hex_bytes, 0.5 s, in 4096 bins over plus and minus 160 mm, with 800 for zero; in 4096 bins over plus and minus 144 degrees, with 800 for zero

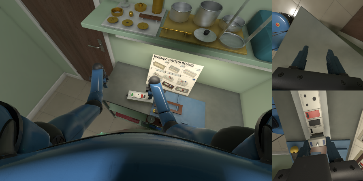R 123 813 385, 0 100 0, 17 0 99, 44. L -276 810 497, 0 100 0, -12 0 99, 50. Base. Camera 1752, 0 88 47, 100 0 0

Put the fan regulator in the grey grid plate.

7FA8058E4800800800AED80080080080080080077A800800800
